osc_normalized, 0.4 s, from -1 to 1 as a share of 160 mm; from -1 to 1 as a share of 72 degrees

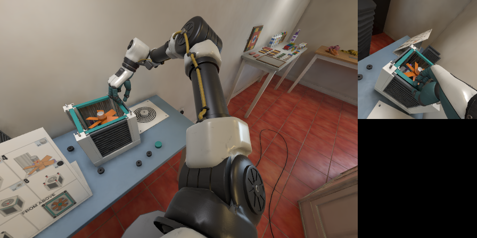R 495 -434 213, 0 8 -100, 32 94 7, 5, tips 17 39 122, 23 59 124, 4 58 121, -10 40 66, -22 39 60. Base. Head -64 42. Camera 77 -81 610, 26 -66 -70, -89 -44 9

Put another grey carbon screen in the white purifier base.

[0.051, -0.034, 0.156, -0.020, 0.004, -0.054, 0.72, -0.013, -0.049, 0.013, 0.007, 0.014, 0.013, 0.012, 0.020, 0.021, 0.000, 0.000, 0.000, 0.000, 0.000, 0.000, 0.000, 0.000, 0.000, 0.000, 0.000]
